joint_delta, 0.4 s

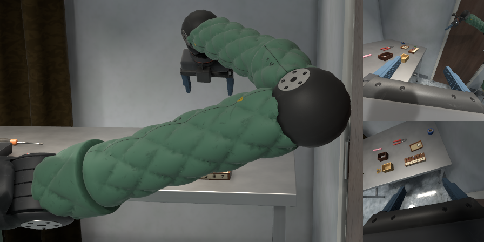R joints 56 126 -32 132 -78 60 38, 456 -593 346, 65 -12 -75, -24 -97 -5, 94. L joints 49 43 -31 111 126 -57 134, 716 110 242, -1 -100 -7, -100 1 -5, 110. Torso joints 531. Camera -1019 -478 619, 97 -3 -23, -4 -100 -3

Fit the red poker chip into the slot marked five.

R351417599453469550541489 L500501501501500500500500
